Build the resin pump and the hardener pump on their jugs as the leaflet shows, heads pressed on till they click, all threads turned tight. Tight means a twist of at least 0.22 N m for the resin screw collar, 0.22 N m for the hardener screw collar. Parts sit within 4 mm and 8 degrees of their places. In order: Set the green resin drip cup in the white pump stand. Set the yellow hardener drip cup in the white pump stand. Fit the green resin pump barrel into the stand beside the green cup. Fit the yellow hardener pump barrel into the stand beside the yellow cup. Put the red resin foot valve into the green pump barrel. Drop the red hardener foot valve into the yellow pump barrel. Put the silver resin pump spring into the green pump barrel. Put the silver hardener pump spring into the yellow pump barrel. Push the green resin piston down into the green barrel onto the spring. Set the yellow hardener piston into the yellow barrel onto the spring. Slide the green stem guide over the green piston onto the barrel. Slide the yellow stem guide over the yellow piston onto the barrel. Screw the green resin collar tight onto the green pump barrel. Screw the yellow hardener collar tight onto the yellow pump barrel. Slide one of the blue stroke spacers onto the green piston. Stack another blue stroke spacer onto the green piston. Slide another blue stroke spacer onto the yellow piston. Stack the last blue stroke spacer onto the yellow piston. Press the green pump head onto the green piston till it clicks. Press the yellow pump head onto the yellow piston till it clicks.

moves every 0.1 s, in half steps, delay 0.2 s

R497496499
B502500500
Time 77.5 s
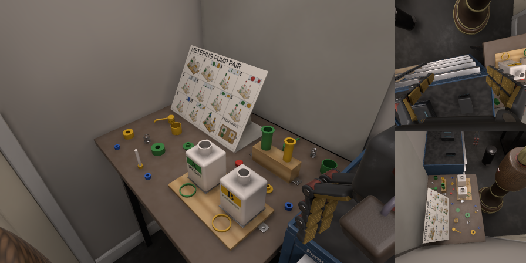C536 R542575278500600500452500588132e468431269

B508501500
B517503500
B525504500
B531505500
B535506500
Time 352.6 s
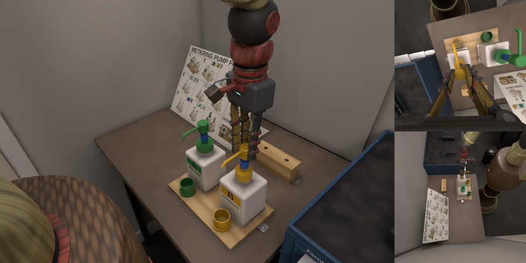C536 R524597362500600500452500588028e482441322

hold
hold
hold
R497506495
R497498495
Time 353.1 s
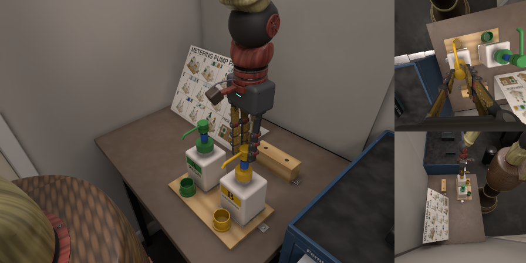C536 R524598362500600500452500588028e483441323

R497490495
R497482495
R497482495
hold
hold
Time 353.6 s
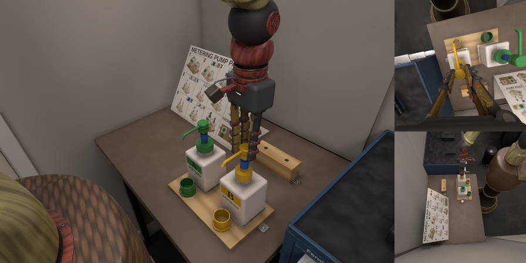C536 R524597361500600500452500588028e481440321

hold
R501500497
R501506497500500500514
R499508498
hold
hold
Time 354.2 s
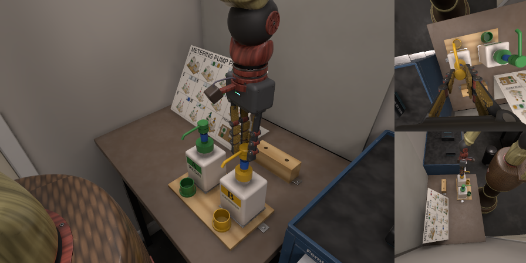C536 R524598361500600500452500588028e482441322

hold
hold
hold
hold
hold
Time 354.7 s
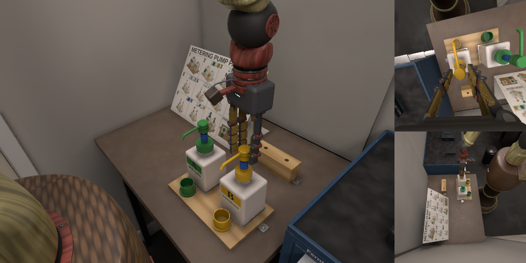C536 R524598362500600500452500588042e482441322

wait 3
R501498497
hold
hold
R498498497
hold
hold
R499478498
R499460498500500500540
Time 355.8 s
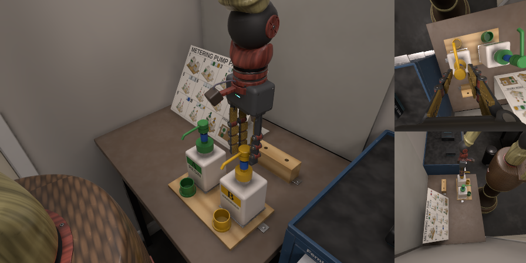C536 R524599361500600500452500588042e482441322

R499442498502500499540
R498434497500500500540
R500420496500500500540
R501414497500500500540
R501428497500500500539
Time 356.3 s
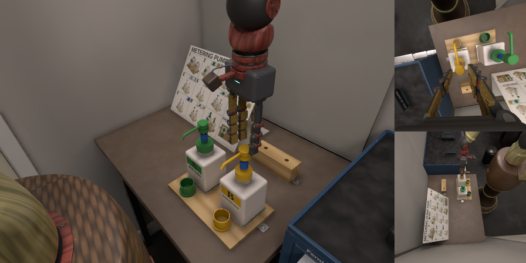C536 R524587362500600500452500588048e476433316

R499448498
R499476498
hold
R501498497
hold
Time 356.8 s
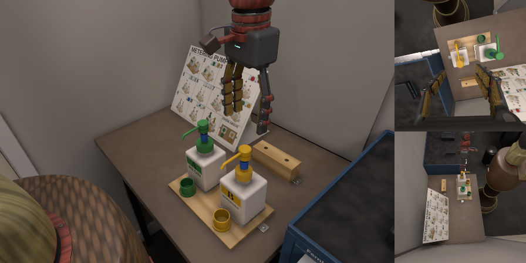C536 R524574362500600500452500588090e471429312

hold
hold
hold
hold
hold
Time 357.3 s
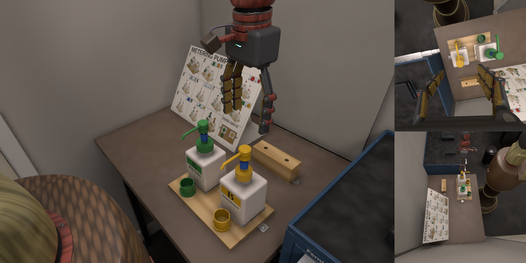C536 R524574361500600500452500588090e471429312

hold
hold
hold
hold
hold
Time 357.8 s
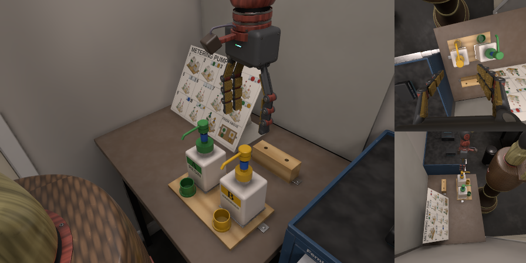C536 R524574362500600500452500588090e471429312

hold
hold
hold
hold
hold
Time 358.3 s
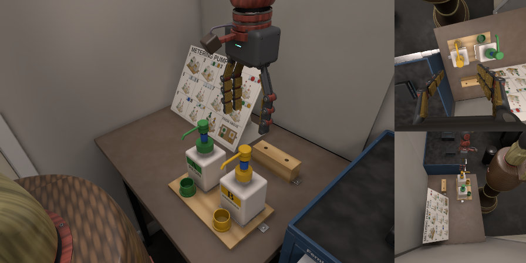C536 R524574362500600500452500588090e471429312

done
